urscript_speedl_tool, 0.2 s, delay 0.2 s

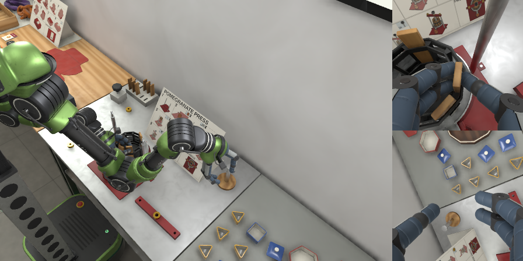R 140 814 534, 36 92 -12, -86 28 -43, 42, tips 0 -30 145, 12 29 147, -12 29 146. L -240 1102 842, 66 72 21, 22 8 -97, 2, tips 0 10 145, 12 -9 147, -12 -9 146. Base. Camera 1291, 5 75 66, 100 -6 0

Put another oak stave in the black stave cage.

speedl(in_tool([0.000, 0.000, 0.000, 0.00, 0.00, 0.00]), a=5) # right
rq_move(170) # right
set_thumb([0.000, 0.000, 0.000]) # right
set_index([0.000, 0.000, 0.000]) # right
set_middle([0.000, 0.000, 0.000]) # right
speedl(in_tool([0.001, 0.001, 0.003, 0.00, -0.03, 0.06]), a=5) # left
rq_move(243) # left
set_thumb([0.000, 0.033, 0.007]) # left
set_index([0.000, -0.031, 0.006]) # left
set_middle([0.000, -0.031, 0.006]) # left
set_base([0.000, 0.000, 0.00])
